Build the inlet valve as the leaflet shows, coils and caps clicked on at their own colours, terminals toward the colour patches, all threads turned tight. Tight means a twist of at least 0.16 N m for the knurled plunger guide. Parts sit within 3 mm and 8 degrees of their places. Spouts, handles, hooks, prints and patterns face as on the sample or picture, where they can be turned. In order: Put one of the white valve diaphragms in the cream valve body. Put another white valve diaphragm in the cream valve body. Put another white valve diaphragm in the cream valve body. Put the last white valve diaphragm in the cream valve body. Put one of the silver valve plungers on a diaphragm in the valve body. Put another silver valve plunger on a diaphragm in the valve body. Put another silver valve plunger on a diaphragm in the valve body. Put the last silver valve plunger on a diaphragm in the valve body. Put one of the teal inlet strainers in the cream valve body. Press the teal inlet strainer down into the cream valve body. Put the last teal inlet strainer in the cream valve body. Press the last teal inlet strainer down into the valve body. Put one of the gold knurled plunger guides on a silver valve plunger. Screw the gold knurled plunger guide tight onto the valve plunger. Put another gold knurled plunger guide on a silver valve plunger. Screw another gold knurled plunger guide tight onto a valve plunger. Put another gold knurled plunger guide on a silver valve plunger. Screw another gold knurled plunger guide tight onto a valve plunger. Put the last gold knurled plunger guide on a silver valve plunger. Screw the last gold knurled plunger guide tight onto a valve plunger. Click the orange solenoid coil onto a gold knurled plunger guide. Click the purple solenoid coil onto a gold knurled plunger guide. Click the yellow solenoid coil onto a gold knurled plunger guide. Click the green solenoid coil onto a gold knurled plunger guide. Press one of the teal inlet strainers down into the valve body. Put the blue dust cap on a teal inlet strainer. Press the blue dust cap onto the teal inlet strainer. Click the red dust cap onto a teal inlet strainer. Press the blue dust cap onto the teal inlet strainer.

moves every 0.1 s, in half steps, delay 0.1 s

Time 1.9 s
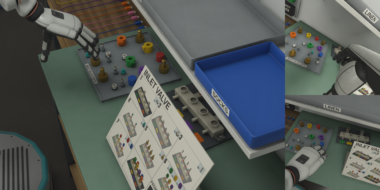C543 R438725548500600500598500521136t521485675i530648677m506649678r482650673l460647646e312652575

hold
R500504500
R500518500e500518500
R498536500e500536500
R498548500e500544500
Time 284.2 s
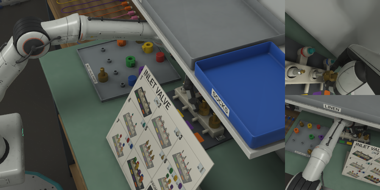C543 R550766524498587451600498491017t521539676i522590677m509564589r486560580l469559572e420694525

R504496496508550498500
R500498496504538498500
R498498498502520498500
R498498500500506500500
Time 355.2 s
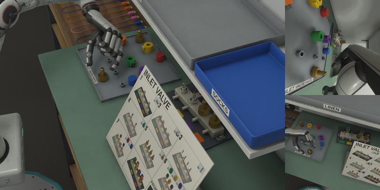C543 R460762580476564427594498467044t521521676i522611678m509562606r486557594l470556584e389686553

R498498496
Rt500501500
R500506498t500507500i500494500
R500520500t500512500i500489500
R500532500t500505501i500494501
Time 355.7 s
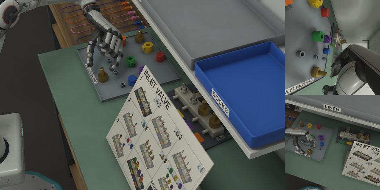C543 R460763580475564427594499467038t521525676i522608678m509562606r486557594l470556584e389686553

R500538502500500498500t500503500i500497500m500500499r500500499
R500540502i500498500m500501500r500499500
R500538500m500501500
R500528500t500506499i500493499m500500498r500500498l500500499
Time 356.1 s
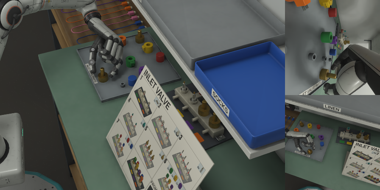C543 R461772581476564427594498467030t521531676i522602678m509562605r486557594l470556584e390688556

R498518500t500501500i500498500m500499500r500501500l500500501
R498510500t500501500i500498500m500500501l501500500
Rt500506499i500493499m500500498r500500498l501500498
Rt500500501i500499500m500500501r500500501l501500500
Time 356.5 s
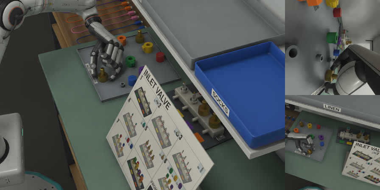C543 R460776581476564427594498467025t521534676i522599678m509562605r486557593l470556584e391690557

R500498498t500505500i500494499m500500499r500500499l500500499
Rt500497501i499504501m500500502r500500502l500500502
Rl500500501
hold
R500498498i500501500
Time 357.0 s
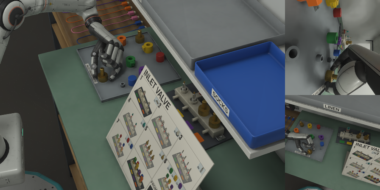C543 R461776581476564427594498467024t521535677i521599678m509561605r486557594l470556585e391690557

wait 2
Rt500501500i500499500
Rt500506500i500494500
R500498498500498500500
R498498498500496500500t500505500i500494500
Rt500499500i500497500
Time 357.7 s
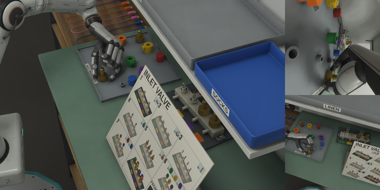C543 R461776581476564427595498468019t521538677i522595678m509561605r486557594l470556585e391689557

R498498498500498500500t500505498i500494498m500500499r500500499l500500499
R498498496500498500500t500511497i501488496m500500496r500500496l500500496
R498498498500496500500t501516496i502485496m500499495l501501496
Rm500500495r500500496l501501496
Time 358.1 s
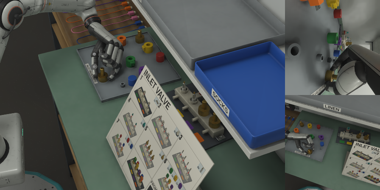C543 R461776581478564426595498469017t521538676i522592678m509562603r486557591l470556582e391689557

R498498498502498500500i502487497m500500495r500500496l501501496
R498496498502498500500m500500495r499500496
R498494498500498500500m500500496r499501496l500501497
R500492498m500500496r500501496l500501497
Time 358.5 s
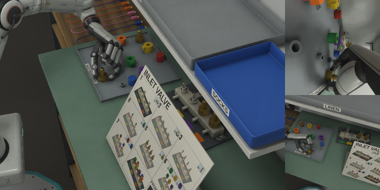C543 R461776581479564426596498471017t521538676i522592678m510561597r486557587l470557578e390688556

R504484496500498500500m500500496r500501496l500501497
R512476489500496500500m500501496r500501496l500501497
R527468481500492500500
R545460472500488500500m500502498r499502498l500501498
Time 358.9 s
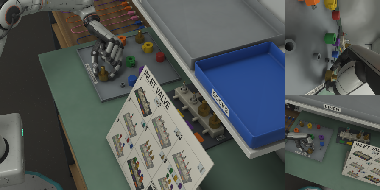C543 R462773580480564425596498473017t521539676i522592678m510562591r486558582l469558574e390687555

R562452461502482500500
R576450452502478498500
R584454448500476498500r500502499
R586462448498476500500
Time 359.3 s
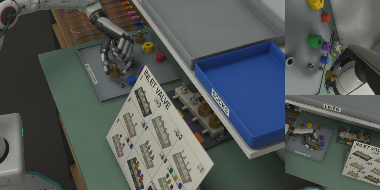C543 R476764573490564424599499485018t521539676i522592678m510564590r485560580l469560572e389682547

R592468446500474498500
R592476446500472498500
R590482448500472498500
R592486448500472498500
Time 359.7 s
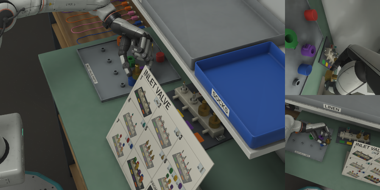C543 R496757561503563422600499504018t521539676i522592678m510564589r486561579l469560572e391679539

R594488448502472496500
R596490445502472496500
R594492448502474498500
R594492450502474498500
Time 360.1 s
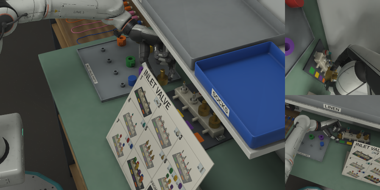C543 R518755550518563424597500523018t521539676i522592678m510564589r486561579l469560572e394678532

R584492454504476498500
R570492463504480498500
R553494473504484496500
R535500482502488498500
